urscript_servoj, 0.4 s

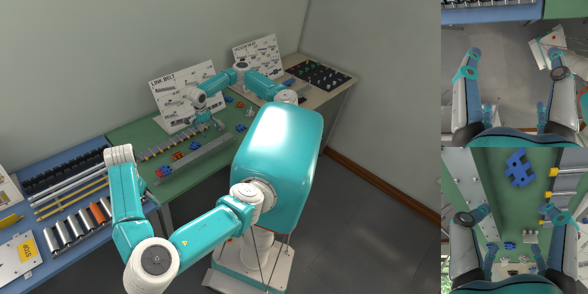R joints 78 54 -70 109 92 -101 146, 406 -228 108, -12 -20 -97, 27 -95 16, 96, tips 0 -55 123, 55 0 123, 0 54 123, -54 0 124. L joints 92 92 -70 118 -68 95 -27, 369 363 251, 0 0 -100, 27 -96 0, 126, tips 0 73 123, 73 0 123, 0 -73 123, -73 0 123. Torso joints 443. Base. Camera -35 682 951, 26 -67 -70, -92 -39 2
servoj([1.3685, 0.9393, -1.2303, 1.9048, 1.6092, -1.7676, 2.5537]) # right
rq_move(61) # right
set_thumb([0.000, -0.055, 0.123]) # right
set_index([0.055, 0.000, 0.123]) # right
set_middle([0.000, 0.054, 0.123]) # right
set_ring([-0.054, 0.000, 0.124]) # right
servoj([1.5973, 1.6133, -1.2200, 2.0617, -1.1884, 1.6645, -0.4686]) # left
rq_move(0) # left
set_thumb([0.000, 0.073, 0.123]) # left
set_index([0.073, 0.000, 0.123]) # left
set_middle([0.000, -0.073, 0.123]) # left
set_ring([-0.073, 0.000, 0.123]) # left
set_torso([0.443])
set_base([0.000, 0.000, 0.0000])

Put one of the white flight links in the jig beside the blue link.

servoj([1.2592, 1.2165, -1.2185, 2.0210, 1.5820, -1.7428, 2.4114]) # right
set_base([0.000, 0.000, -0.0004])
